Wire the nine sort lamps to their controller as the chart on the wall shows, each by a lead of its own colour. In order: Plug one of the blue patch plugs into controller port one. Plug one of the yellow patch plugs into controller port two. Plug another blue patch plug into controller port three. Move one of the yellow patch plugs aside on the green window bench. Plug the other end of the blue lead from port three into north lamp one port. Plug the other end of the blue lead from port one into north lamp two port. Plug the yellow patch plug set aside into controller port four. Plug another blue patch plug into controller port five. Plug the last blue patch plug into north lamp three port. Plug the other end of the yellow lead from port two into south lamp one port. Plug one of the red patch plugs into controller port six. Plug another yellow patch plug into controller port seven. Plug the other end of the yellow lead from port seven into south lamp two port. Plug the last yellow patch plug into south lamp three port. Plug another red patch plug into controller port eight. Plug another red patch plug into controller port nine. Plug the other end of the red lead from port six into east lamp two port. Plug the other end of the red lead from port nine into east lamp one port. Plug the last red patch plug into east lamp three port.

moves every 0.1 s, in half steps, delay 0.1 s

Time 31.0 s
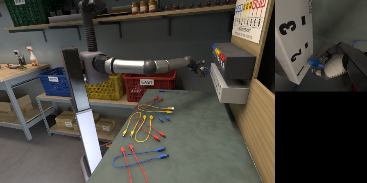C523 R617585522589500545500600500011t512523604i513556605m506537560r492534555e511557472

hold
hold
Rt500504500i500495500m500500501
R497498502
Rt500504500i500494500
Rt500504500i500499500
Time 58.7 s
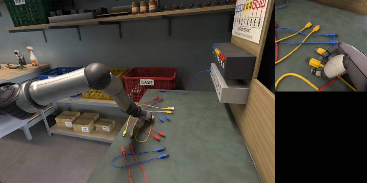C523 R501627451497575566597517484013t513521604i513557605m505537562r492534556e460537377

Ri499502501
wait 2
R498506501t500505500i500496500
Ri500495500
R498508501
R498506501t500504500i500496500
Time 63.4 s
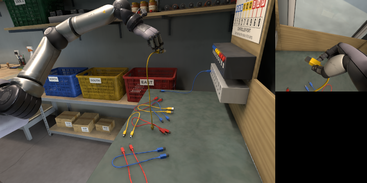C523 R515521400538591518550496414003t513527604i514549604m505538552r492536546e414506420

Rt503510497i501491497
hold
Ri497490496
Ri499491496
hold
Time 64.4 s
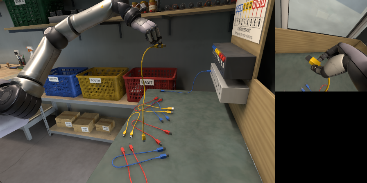C523 R515518399539591516548494412004t516527604i513550604m506538552r492536546e414506420

hold
hold
Rt499510497
hold
hold
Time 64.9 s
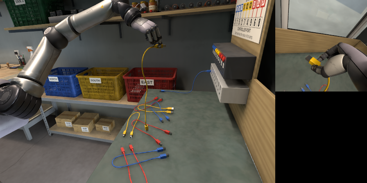C523 R515518399539591516548494412004t514527604i513550604m506538552r492536546e414506420

hold
hold
hold
hold
hold
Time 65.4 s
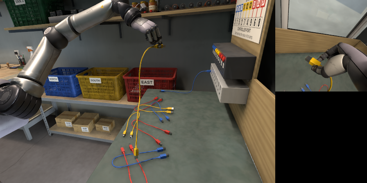C523 R515518399539591516548494412004t514527604i513550604m506538552r492536546e414506420

hold
hold
hold
hold
hold
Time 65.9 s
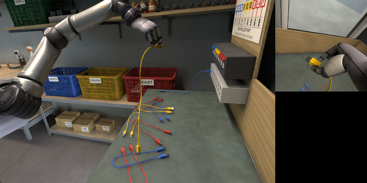C523 R515518399539591516548494412004t514527604i513550604m506538552r492536546e414506420

hold
hold
hold
Rt499510497i502490497
hold
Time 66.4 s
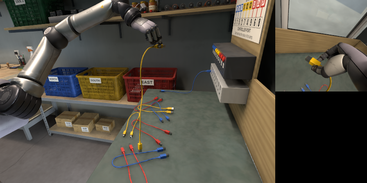C523 R515518399539591516548494412004t513527604i513550604m506538552r492536546e414506420

hold
hold
hold
hold
hold
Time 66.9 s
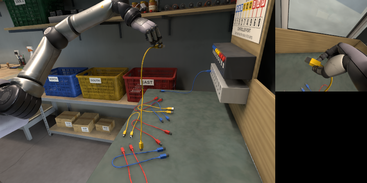C523 R515518399539591516548494412004t512527604i514550605m505538552r492536546e414506420

hold
Rt502510497
hold
hold
hold
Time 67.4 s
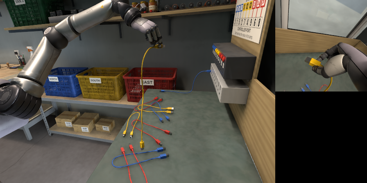C523 R515518399539591516548494412004t512527604i514550605m505538552r492536546e414506420

hold
hold
hold
hold
hold
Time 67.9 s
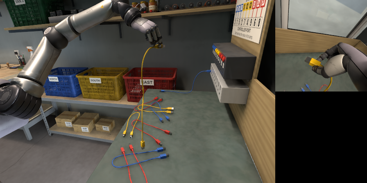C523 R515518399539591516548494412004t512527604i514550605m505538552r492536546e414506420

Rt503510497
hold
hold
hold
hold
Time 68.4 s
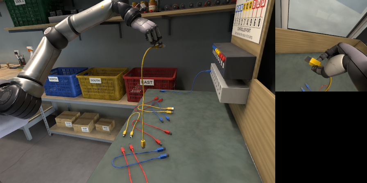C523 R515518399539591516548494412004t513527604i514550605m505538552r492536546e414506420

hold
hold
hold
hold
R494488494499504498500
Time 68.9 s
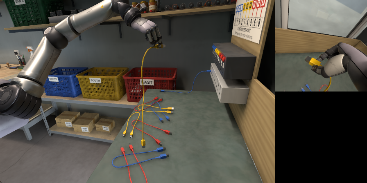C523 R515518399539591516548494412004t513527604i514550605m505538552r492536546e414506420

R490478487498508497500
R480466470497514495500
R471458452494522494500
R461456430492530491500
R454458411491536489500
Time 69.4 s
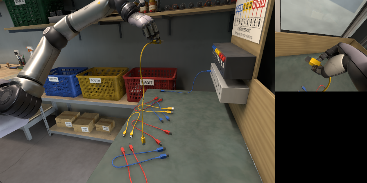C523 R511512391544589508537490408004t513527604i514550605m505538552r492536546e413506419

R448468396493538488500
R443476388493540488500t501512496i501489496e492506510
R438484383495542487500e494510513
R434492385496542486500e496514514
R428502390496542486500t502515495i502486495
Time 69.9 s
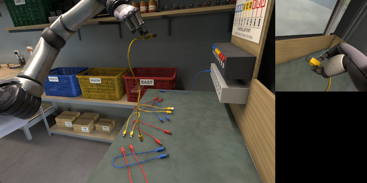C523 R500507367552585491508484402004t513527604i513550605m506538552r492536546e411506421

R421508394498544485500t502517493i503484493
R415516399499544487500t502520492i503481492
R413520405500544488500t503522490i504479490
R421522414501540490500t503524489i503476488
R431522427502534492500
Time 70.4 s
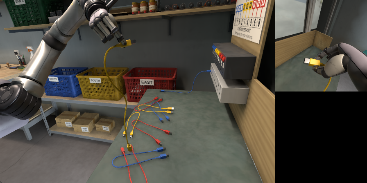C523 R484510345554580474476485404002t510529603i516549605m505538552r492536546e411509424

R447516446503526494500t507523490
R461510462502518496500t507517494i502484493
R477504481t506509497i501491497
Rt504510497
hold
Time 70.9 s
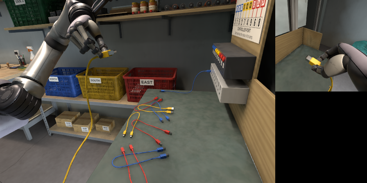C523 R476513337553578468464487408004t515527604i513550605m506538552r492536546e412510424

Rt500510497
R497498499
hold
hold
B502500500
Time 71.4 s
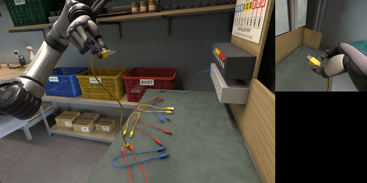C523 R476513337553579468464487408004t515527604i513550605m506538552r492536546e412510424

B506499502
B513498504
B520498506
Rt499510497 B527497508
B534496510
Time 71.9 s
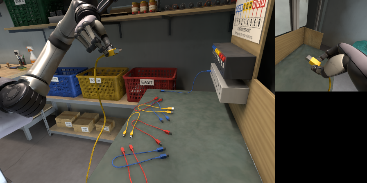C523 R480513343553579469465487407004t515527604i513550605m506538552r492536546e414510429

B540496512
B546496514
B551495516
B556494517
B561493518
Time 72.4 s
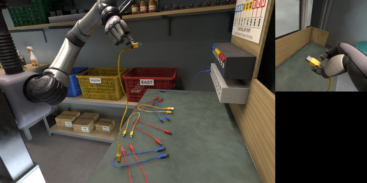C523 R496513373555579472470487405004t513527604i513550605m506538552r492536546e426510456

B565493519
B568493521
B571493522
B573493522
B574493522
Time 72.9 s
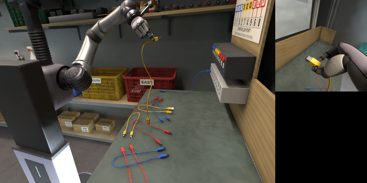C523 R515513414557579476477487403004t513527604i513550605m506538552r492536546e439510492

B575493523
B576493523
B575493523
B574492522
B572492521
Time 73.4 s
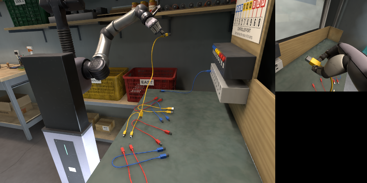C523 R533513462559579481485487402004t513527604i513550605m506538552r492536546e451510532

B569493521
B566494520
B562494519
B558494517
B553495516
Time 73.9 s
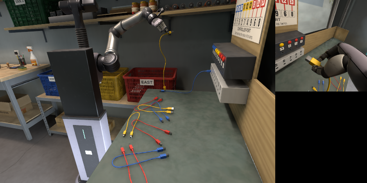C523 R544513503560579485492487401004t513527604i513550605m506538552r492536546e458510567

B548495515
B542495513
B536496511
B530497509
B523497507
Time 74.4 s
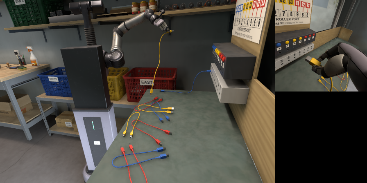C523 R550513530561579488497487401004t513527604i513550605m506538552r492536546e461510590

B516498505
B509499503
hold
hold
hold
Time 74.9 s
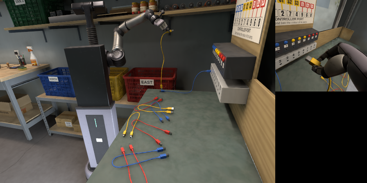C523 R551513535561579488498487401004t513527604i513550605m506538552r492536546e461510595

hold
hold
hold
hold
hold
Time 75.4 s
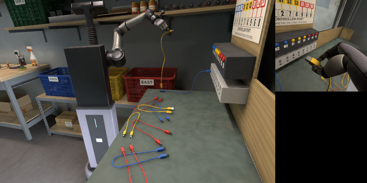C523 R551513535561579488498487401004t513527604i513550605m506538552r492536546e461510595

R497506495
R497516488
R497528479500502500500
R496536474
R496542474
